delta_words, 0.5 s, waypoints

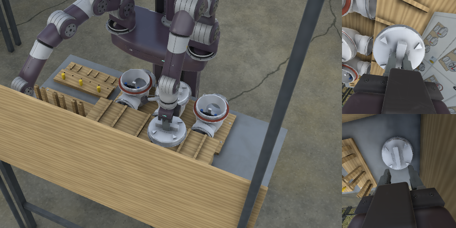R -514 1399 1137, 1 100 0, -40 1 -92, 50. L 23 1311 1077, 0 100 -1, -28 -1 -96, 20. Base. Camera 1559, 2 76 65, 100 -3 0

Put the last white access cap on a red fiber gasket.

R down 66 away 3 tipaway 0 L right 1 tipaway 0 close 19 B500500500
